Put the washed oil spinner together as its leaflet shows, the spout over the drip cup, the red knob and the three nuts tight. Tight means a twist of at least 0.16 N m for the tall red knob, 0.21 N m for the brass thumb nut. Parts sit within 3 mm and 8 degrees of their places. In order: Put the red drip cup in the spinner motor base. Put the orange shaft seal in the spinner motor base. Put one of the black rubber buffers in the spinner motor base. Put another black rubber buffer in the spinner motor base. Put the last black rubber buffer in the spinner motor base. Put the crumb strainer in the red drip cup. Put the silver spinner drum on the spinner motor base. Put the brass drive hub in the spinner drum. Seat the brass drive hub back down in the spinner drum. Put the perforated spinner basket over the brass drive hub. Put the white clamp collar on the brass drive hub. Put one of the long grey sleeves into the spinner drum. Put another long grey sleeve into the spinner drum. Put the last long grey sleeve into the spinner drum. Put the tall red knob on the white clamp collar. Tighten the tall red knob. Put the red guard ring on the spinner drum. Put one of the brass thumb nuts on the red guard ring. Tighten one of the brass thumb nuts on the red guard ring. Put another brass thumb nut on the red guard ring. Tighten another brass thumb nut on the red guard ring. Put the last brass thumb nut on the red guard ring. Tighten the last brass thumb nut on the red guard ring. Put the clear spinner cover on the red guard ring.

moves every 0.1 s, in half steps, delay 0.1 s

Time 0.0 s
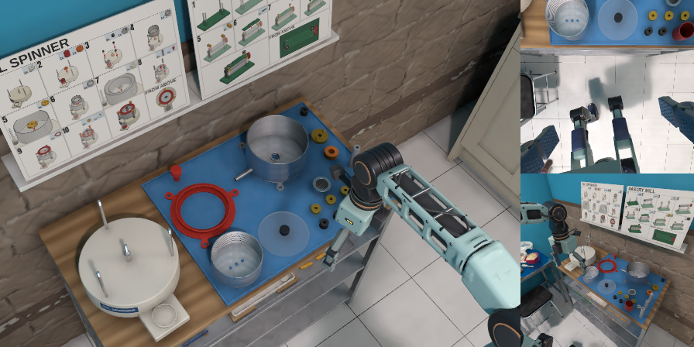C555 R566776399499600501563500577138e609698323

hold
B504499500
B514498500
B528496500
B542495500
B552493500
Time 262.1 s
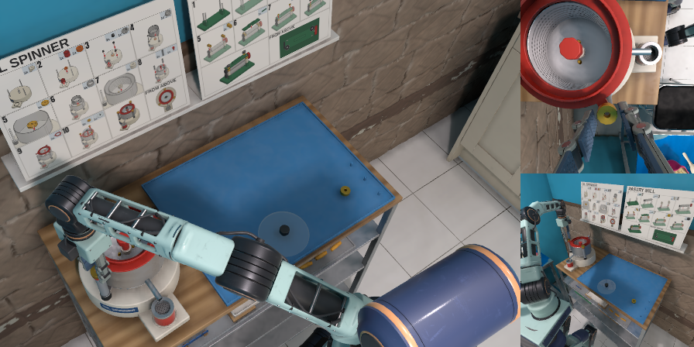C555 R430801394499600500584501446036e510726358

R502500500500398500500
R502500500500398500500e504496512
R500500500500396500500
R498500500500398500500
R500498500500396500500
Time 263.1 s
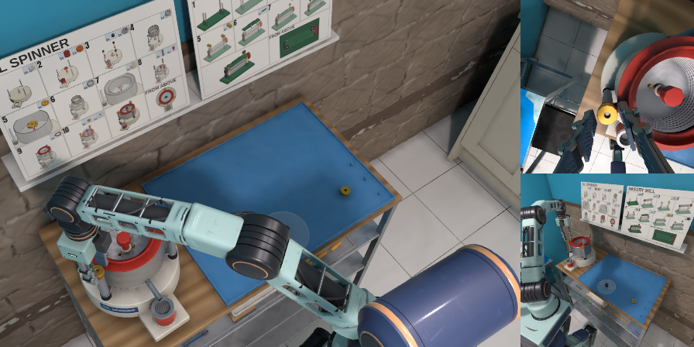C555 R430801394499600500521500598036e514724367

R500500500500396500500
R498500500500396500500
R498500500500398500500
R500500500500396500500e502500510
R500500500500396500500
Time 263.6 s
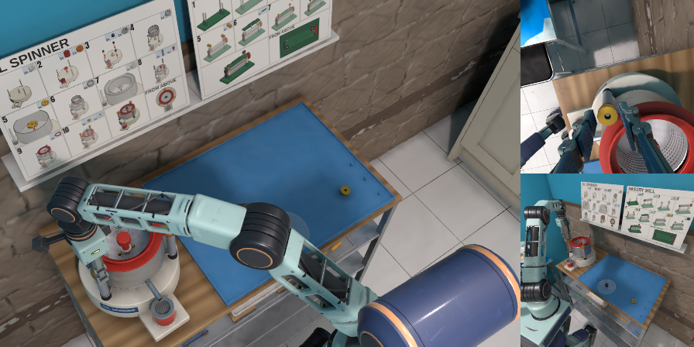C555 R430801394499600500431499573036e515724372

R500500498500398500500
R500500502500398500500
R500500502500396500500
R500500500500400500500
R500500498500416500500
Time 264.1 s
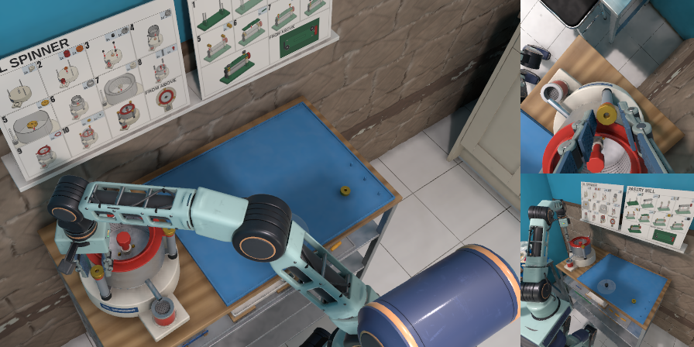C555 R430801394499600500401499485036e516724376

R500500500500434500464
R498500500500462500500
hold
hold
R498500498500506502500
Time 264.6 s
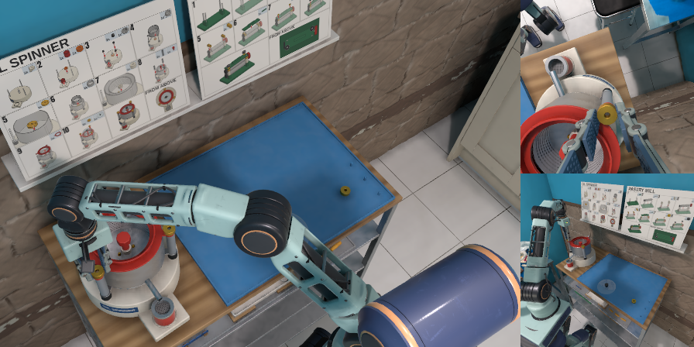C555 R430801394499600500415499447027e516725378

R498500498500526500500
R498500500500552500500
R500500500500578500500
R500500500500596500500
R500500498500602500500
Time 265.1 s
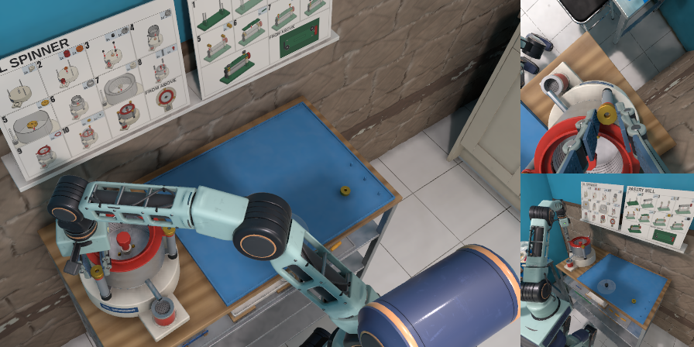C555 R430801394499600500401499489027e516724377

R500500498500604500500
R500500498500602500500
R500500500500602500500
R500500500500604500500
R500500498500604500500
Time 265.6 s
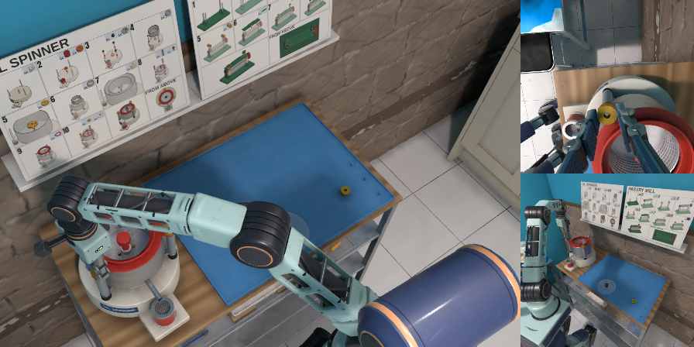C555 R430801394499600500434499575027e515724372

R500500498500604500500
R500500498500602500500
R500500498500602500500e493502476
R500500498500604500500
R500500498500604500500
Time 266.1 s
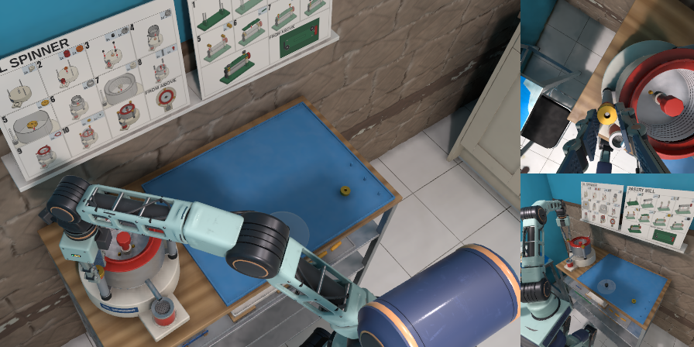C555 R430801394499600500525500597027e514724367

R500500498500602500500
R500500498500602498500
R500500498500604498500
R500500498500604500500
R500500498500602500500
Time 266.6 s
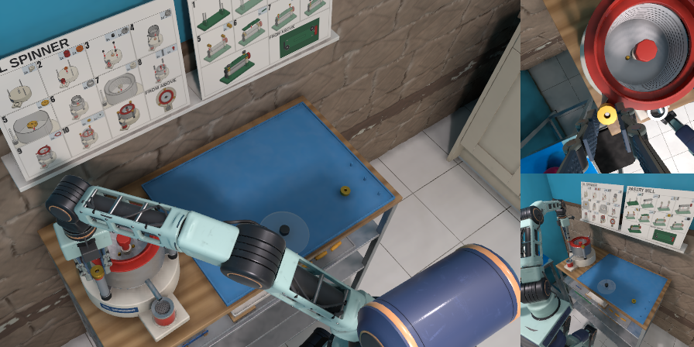C555 R430801394499600500594501534027e512725362

R500500498500604500500
R500500500500602500500
R500500500500604500500
R500500500500598500500
R500500500500586500500
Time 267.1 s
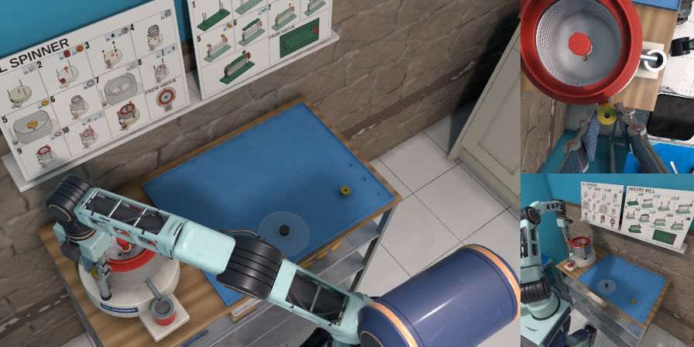C555 R430802394499600499582501443027e511726358

R500500500500566500510
R500500500500536500509
R500500500500514498500
hold
hold
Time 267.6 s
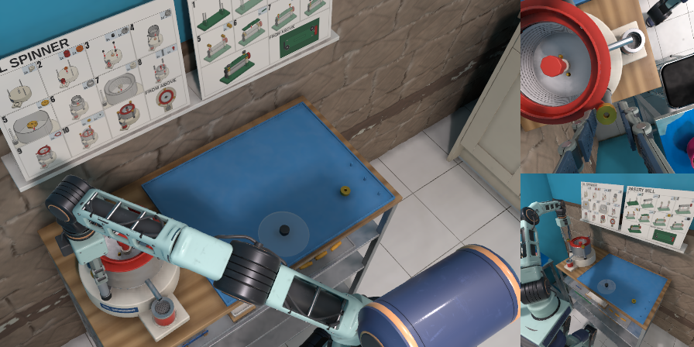C555 R430801394499600500552500415036e510727356

hold
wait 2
R500500500500474502500
R500500500500444502500e502496502
R500498500500420500500
R500500498500406500500
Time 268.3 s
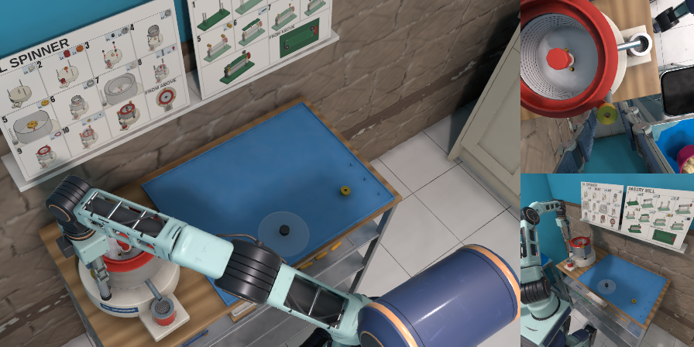C555 R430801394499600500568501426036e510727357

R500500500500400500500
R502500500500398500500
R500500500500394500500
R500500500500398500500
R500498500500398500500
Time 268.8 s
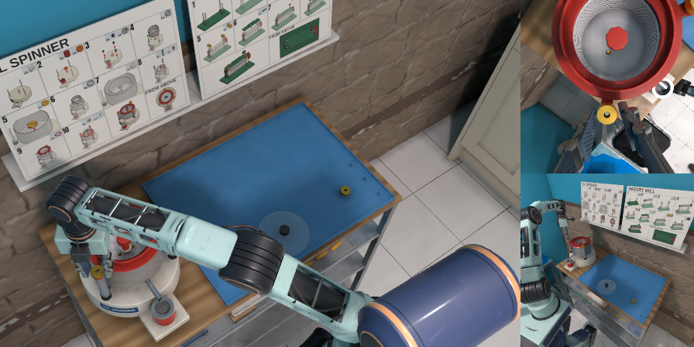C555 R430802394499600500599501510036e512725361

R500500500500398500500
R500500500500398500500
R500500500500398500500
R502500500500398500500
R500500500500398500500
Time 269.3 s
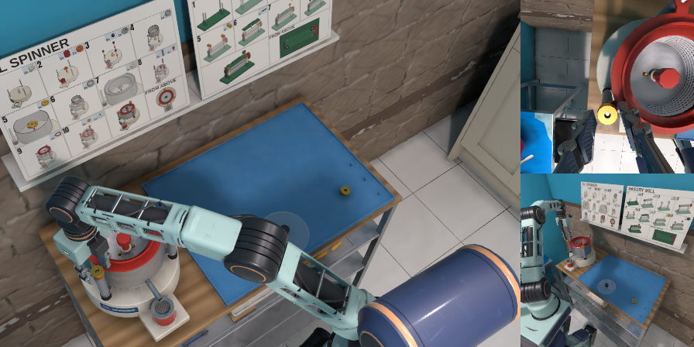C555 R430801394499600500548500588036e513724366

R500498500500396500500
R500498502500396500500e502500512
R500500500500396500500
R498502500500396500500
R500500500500396500500
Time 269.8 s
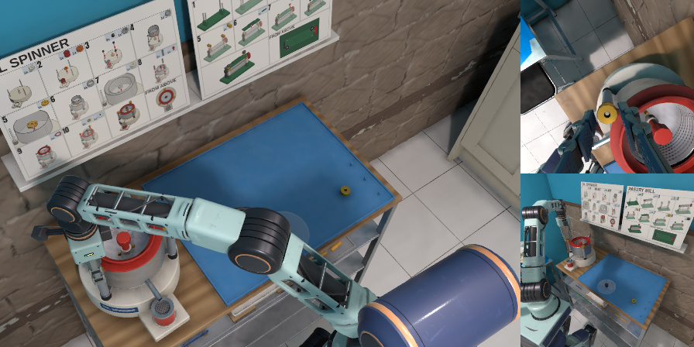C555 R430801394499600500456499590036e515724370

R500500502500396500500
R500500500500398500500
R498500500500396500500
R498500500500396500500
R500500500500400500500
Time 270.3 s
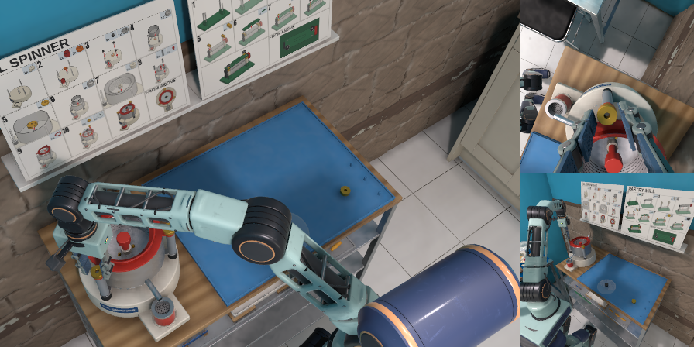C555 R430801394499600500401499514036e516724375

R500500500500414500500
R500500498500434500464
R500500500500464500500
R500500500500488500500
hold
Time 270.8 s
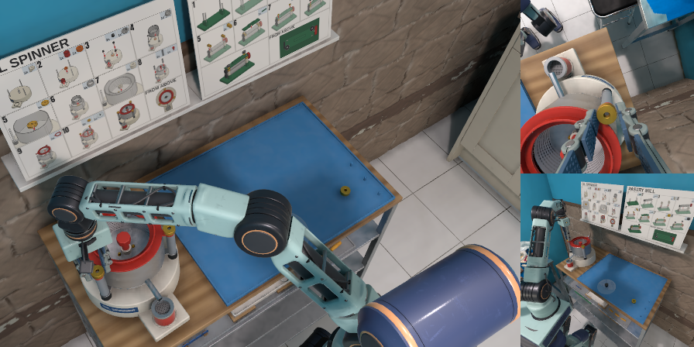C555 R430801394499600500414499448028e517725379

hold
hold
R498500498500526500500
R498500500500556500500
R498500500500580500500
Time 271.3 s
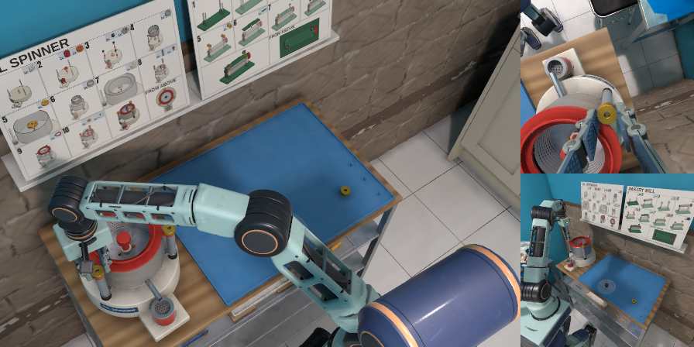C555 R430801394499600500411499454027e516725378

R498500500500596500500
R498500500500602500500
R500500500500606500500
R500500500500606500500e495496476
R500500502500604500500
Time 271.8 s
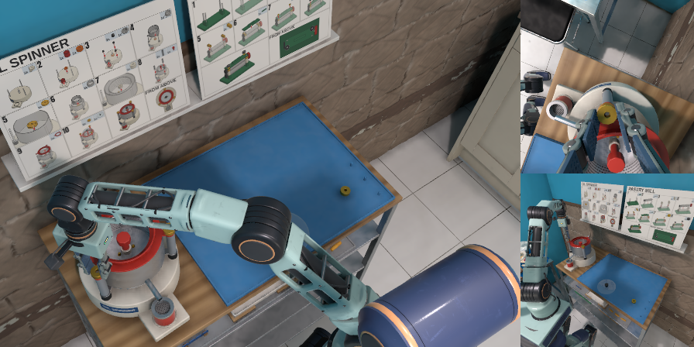C555 R430801394499600500407499537027e516724374

R500500502500606500500
R500500502500604500500
R500500502500606500500
R500500502500604500500
R502500502500604500500
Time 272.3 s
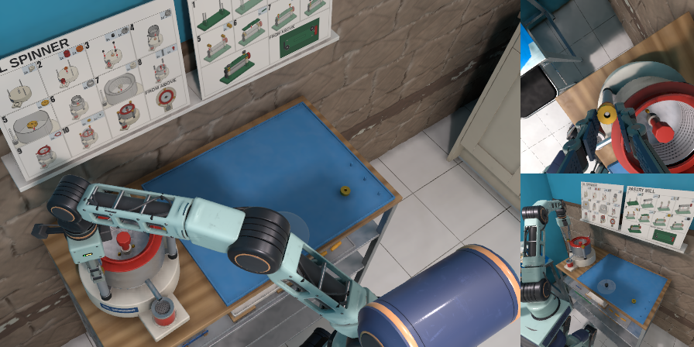C555 R430801394499600500479500598027e514724369

R502500502500604498500
R502500502500604498500
R502500502500604500500
R502500502502602500500
R502500502500604498500
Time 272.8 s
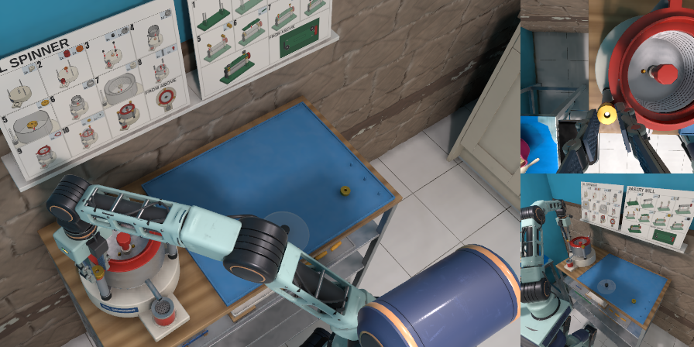C555 R430801394499600499569501573027e513724365

R502500502500604498500
R504500500502606498500
R504500500502606500500e493504474
R502500500502604498500
R502500500500604498500
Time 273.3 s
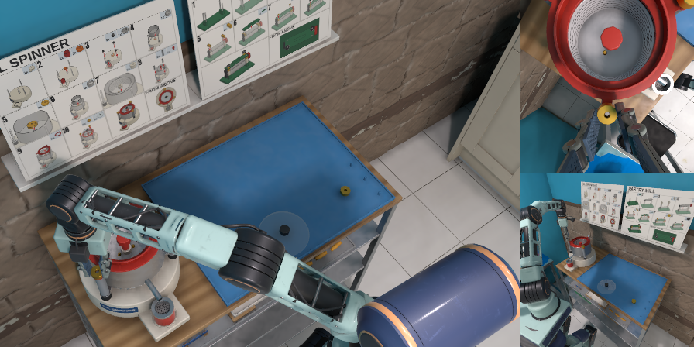C555 R430801394499600499599501484027e511725360

R502500500500602500500
R502500500500588500500
R502500500500568498500
R502500498500540498500
hold
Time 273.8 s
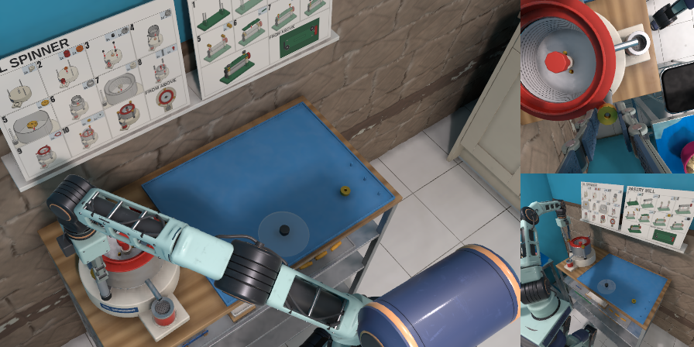C555 R430801394499600499555500417029e510727356

R500500498
R500500498500502500500
R500500498500502500510
R500500498500502500507
hold
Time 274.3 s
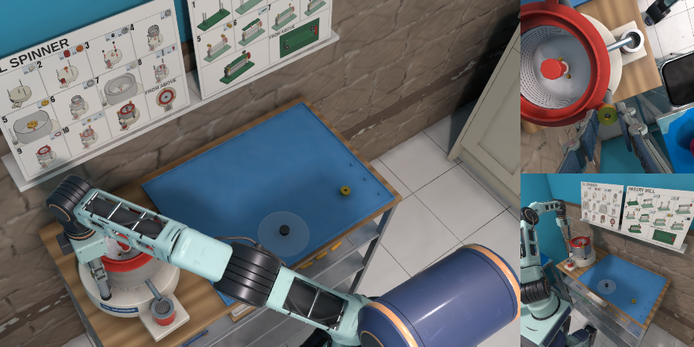C555 R430801394499600500549500413032e510727355

hold
R500496502
R500480500500498500500
R500462500500496500500
R500454500500494498500
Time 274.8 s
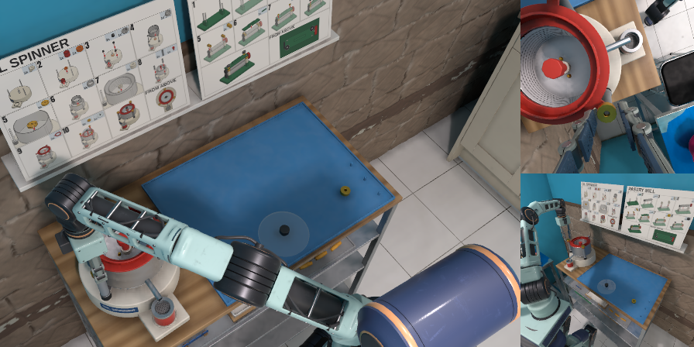C555 R430799394499600500550500413036e510727355

R500454500500492498500
R502452502502488496500
R512450508502482496500
R537452523504474496500
R563462538504470494500
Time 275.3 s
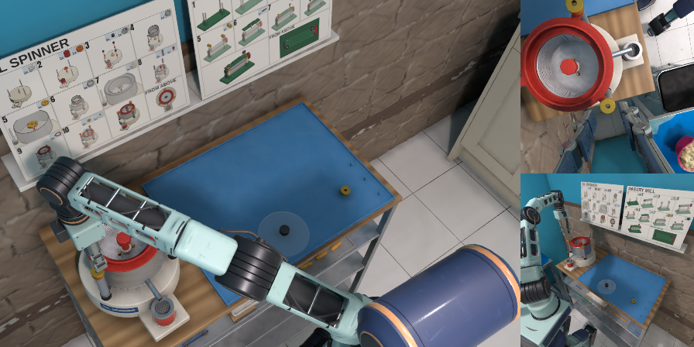C555 R432785395502600502560500420036e510727358

R581488546504472494500
R589516552504476494500
R593530554504480494500
R593534556504482496500
R591534554504482496500e552466499
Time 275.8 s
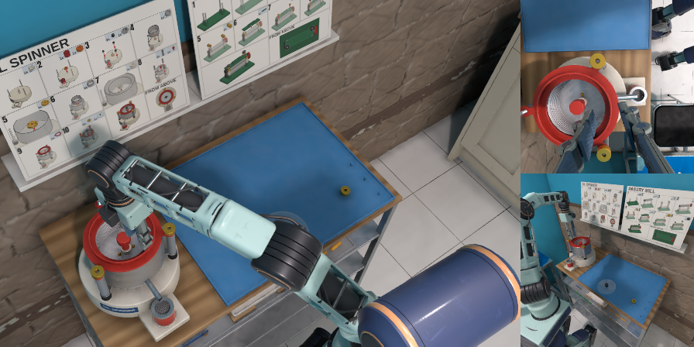C555 R455787408505600506577500436036e525714357

R589532554504480496500
R591534554506480496500
R591534554506482496500
R591534554504482496500
R589534554504482496509
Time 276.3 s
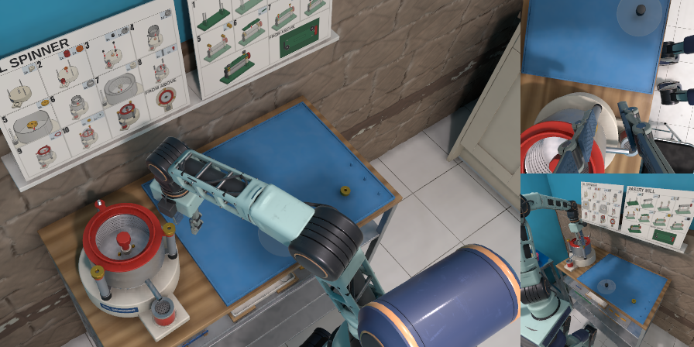C555 R480796423506599512587501451036e539705359

R589534554506480496500
R591534554506480498500
R589532552504482498500
R589534552504482498500
R589534554506482498500
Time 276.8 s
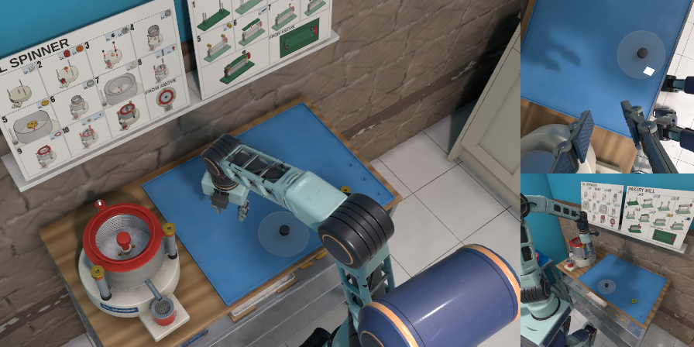C555 R505806437505598517594501467045e551701363

R591534554506480498500
R589534554506480498500
R589534554506482498500
R591534554506482498500
R589534554506482498500
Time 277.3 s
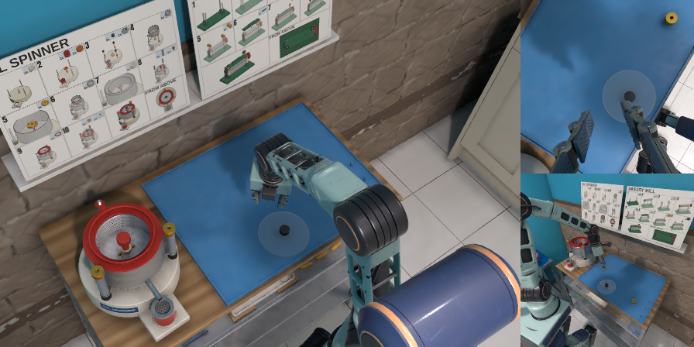C555 R530816451503597523599501485045e557700367

R593534556506480498500
R591534554506480498500
R591534554506480500500
R589534554504482500500
R591536554504480500500
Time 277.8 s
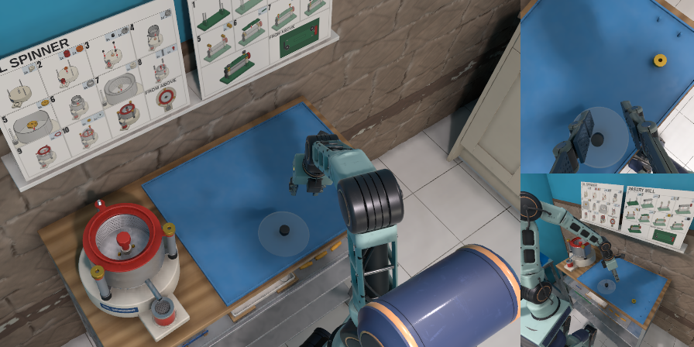C555 R555825466499596528600500503045e558702377

R591536556506480500500
R589534552508480500500
R589536550508478500500
R577540548508472500500e557526563
R565542540508466502500e565528560
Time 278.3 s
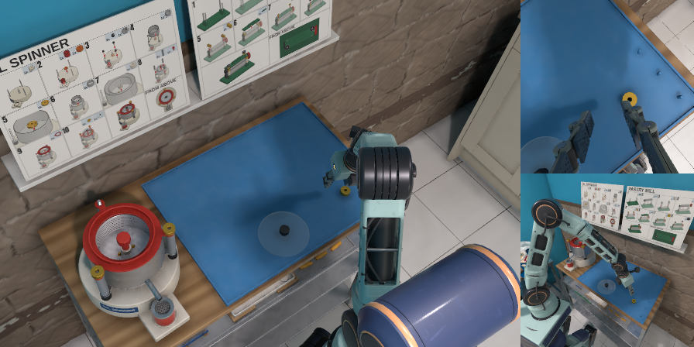C555 R579835480493594532597499522045e567707394

R539536525508468502500
R520526512508474502500
R502514504506484502500
hold
hold
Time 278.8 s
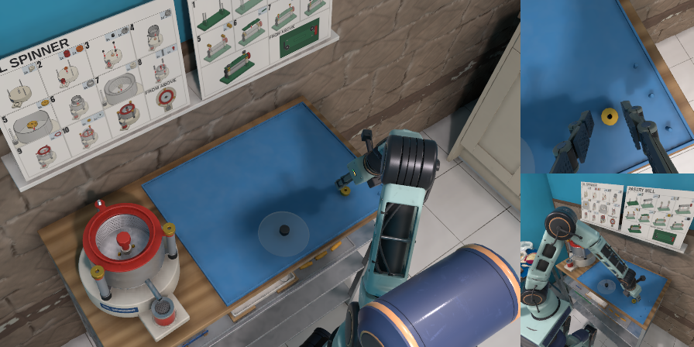C555 R587842485484592535590499543045e581712404

hold
R500514500
R500530500
R500540500
R500538500
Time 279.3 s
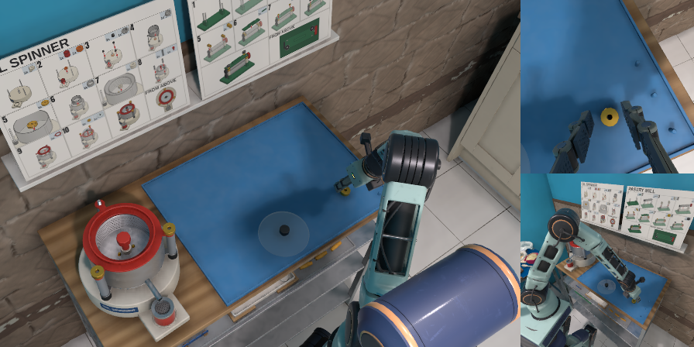C555 R587846485485592535590499543045e582714406

R500530500
R500518500
R500508500
hold
R500500500
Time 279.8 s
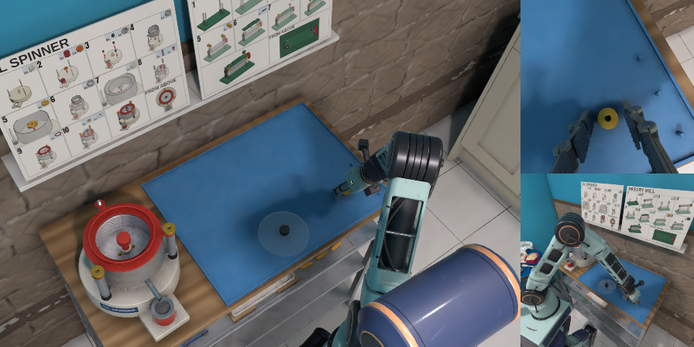C555 R587852485485592535590499543045e586717410

R500500500500500500460
R500500500500500500460
R500500500500500500460
R500500500500500500461
hold
hold
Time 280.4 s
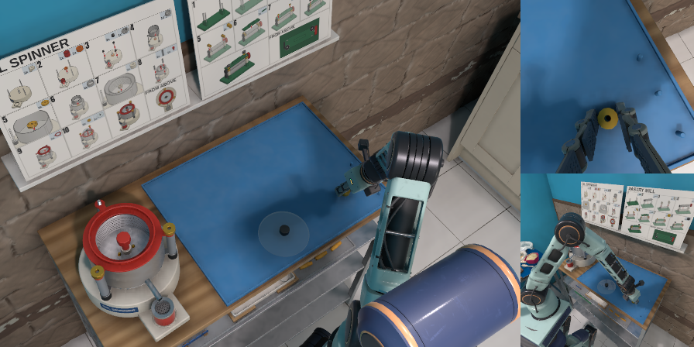C555 R587852485485592535590499543029e586717410

R500498500
R500482500500498500500
R500464500500494500500
R498462500500488500500
R494472498500482500500
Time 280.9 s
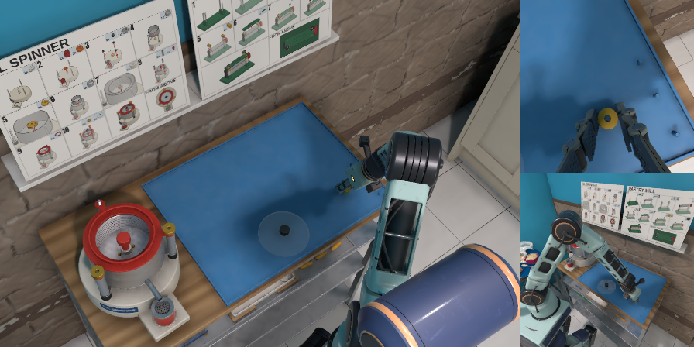C555 R587847485484592535589498546029e584715408

R478470493500474500500
R456462487500468500500
R426460480500466500500
R407464474500466500500
R401466472500470500500
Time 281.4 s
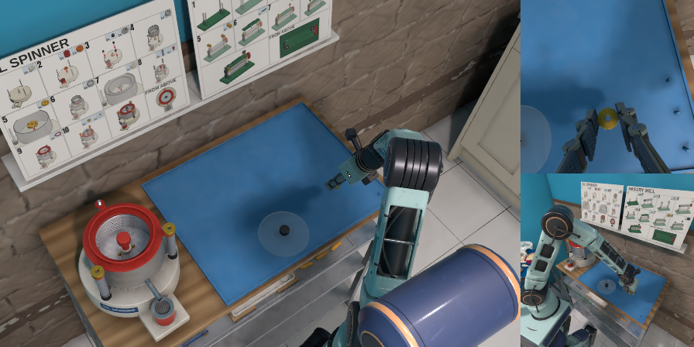C555 R575838482475592529574498568029e582711402

R397466470498470502500
R395468470498470502500
R397470472500472500500
R397470470500472500500
R397470470500474502500
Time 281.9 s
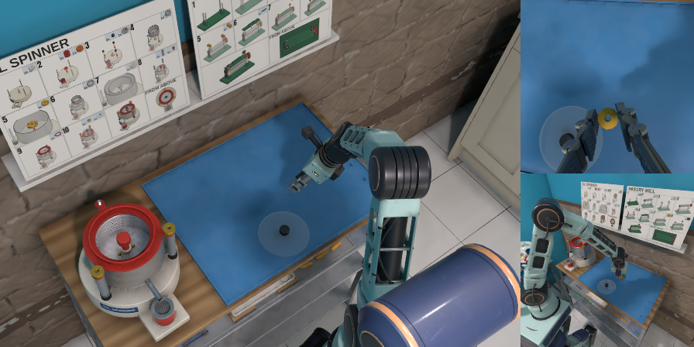C555 R547829474469593521552498585029e574707395

R399468472500474502500
R395468472500472502500
R399468472500472500500
R399470470500472500500
R399468470500472502500
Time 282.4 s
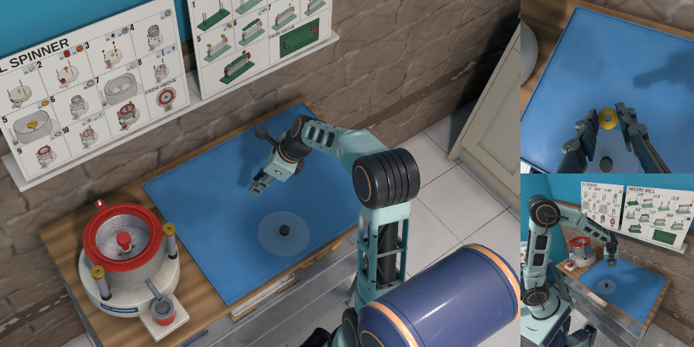C555 R519821467464593513529498596029e567705390

R397468472500472502500
R397470472500472500500
R397470472500474500500
R397468470500474502500
R399468470500474502500
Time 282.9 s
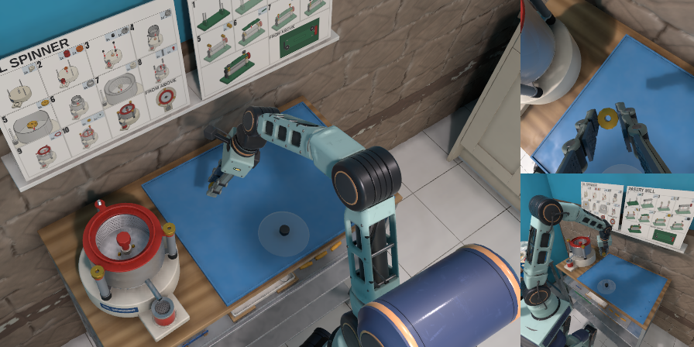C555 R490812459463593503504498600029e559707391

R397468470500472502500
R397470472500472502500
R397470472500472502500
R399468472500474502500
R397468470500472502500
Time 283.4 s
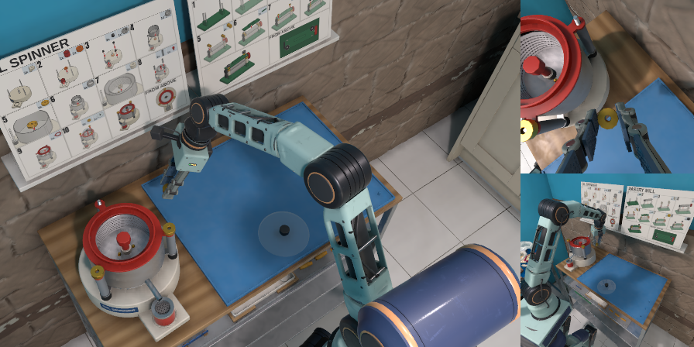C555 R462804451463593493478499597029e548712396

R399470470500472502500
R399470472500474502500
R399470472500474502500
R407472474500476502500
R422476478500480502500
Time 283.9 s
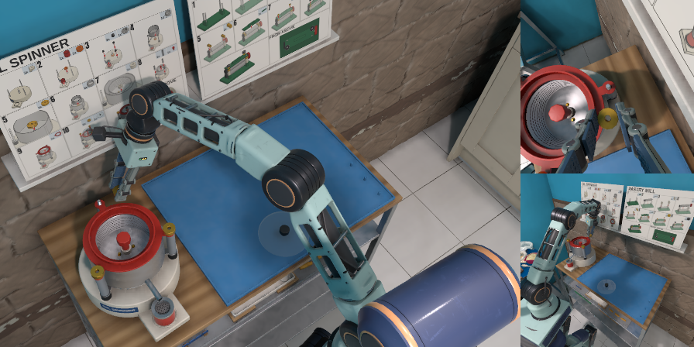C555 R435796443466593483453499588029e531726402

R446484485500486502500
R470492491500492502500
R488494498
hold
hold
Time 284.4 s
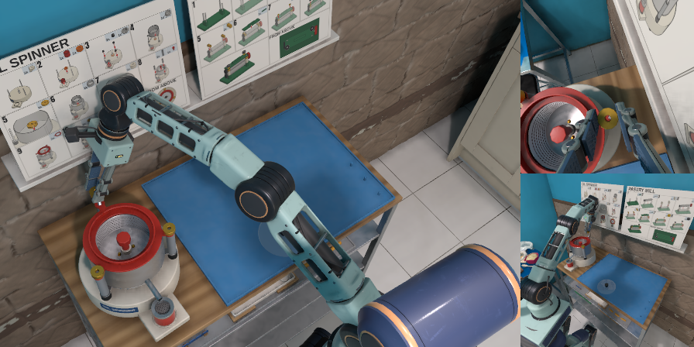C555 R425793441468592480445499584029e519739404

hold
R502516502
R502532502
R500532502
R500520500
R500514498
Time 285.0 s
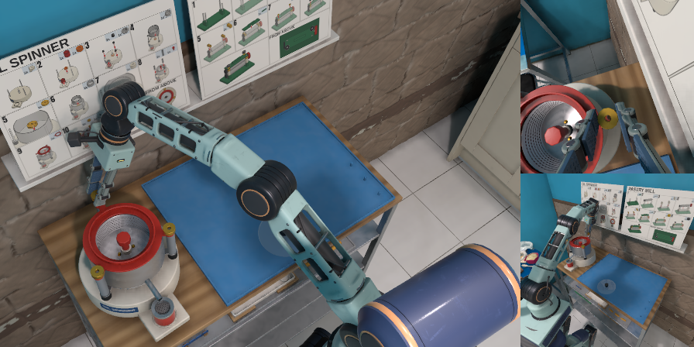C555 R425798441467592480445499584029e520739405

R500514500
R500514500
R502514500
R500508500
R500504500500502498500
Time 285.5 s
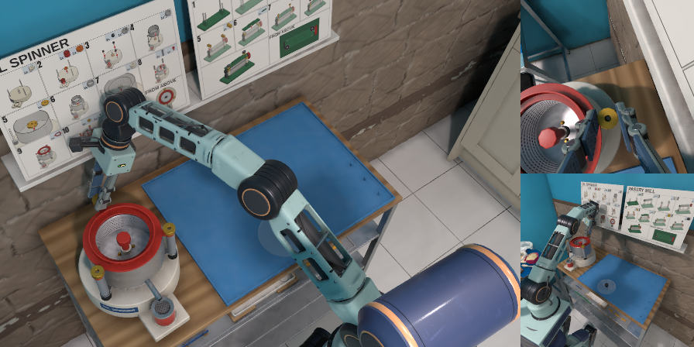C555 R425801441467592480445499584029e520738405

R500504500500512498500
R500504500500526500500
R500504500500544500500
R500504500500560498500
R500504500500572498500
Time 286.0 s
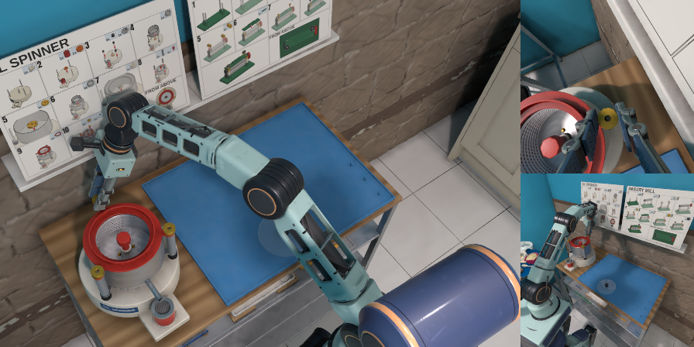C555 R425801441464592487463499593029e523732402

R500504500500580498500
R500504500500582498500e490470430
R502504500498586498500
R502504500498584498500
R502504500500586498500
